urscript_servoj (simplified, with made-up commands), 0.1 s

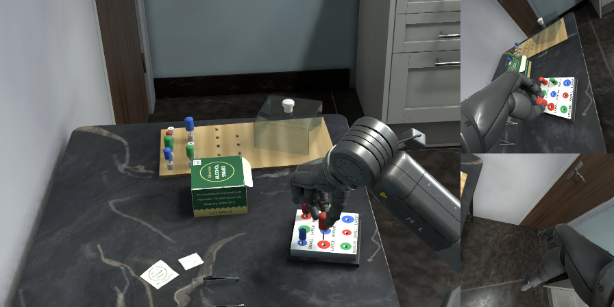R joints 152 38 -82 98 -89 97 -121, 565 -148 236, 0 0 -100, 100 0 0, 96, tips 15 -12 123, 21 106 124, 4 106 125, -13 107 122, -28 104 102. L joints 146 108 -83 107 114 -93 -29, 384 487 88, 4 -3 -100, -81 58 -5, 10, tips 15 -34 124, 24 -59 126, 6 -59 125, -11 -42 56, -22 -42 51. Torso joints 41. Camera 63 1330 796, 42 -73 -55, -88 -47 -5
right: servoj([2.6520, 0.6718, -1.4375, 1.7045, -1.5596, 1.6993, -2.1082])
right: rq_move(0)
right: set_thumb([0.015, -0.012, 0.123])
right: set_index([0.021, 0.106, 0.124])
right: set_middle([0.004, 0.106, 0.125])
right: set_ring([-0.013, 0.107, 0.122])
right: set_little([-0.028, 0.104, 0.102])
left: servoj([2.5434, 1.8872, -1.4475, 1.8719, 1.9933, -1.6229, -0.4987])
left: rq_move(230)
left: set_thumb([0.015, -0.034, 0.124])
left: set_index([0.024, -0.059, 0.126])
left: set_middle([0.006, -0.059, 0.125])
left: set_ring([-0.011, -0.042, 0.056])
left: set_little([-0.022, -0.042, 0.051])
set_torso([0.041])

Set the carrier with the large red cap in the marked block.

left: servoj([2.5393, 1.8944, -1.4534, 1.8771, 1.9915, -1.6150, -0.5035])
left: rq_move(255)
left: set_thumb([0.016, -0.045, 0.121])
left: set_index([0.023, -0.053, 0.123])
left: set_middle([0.006, -0.054, 0.123])
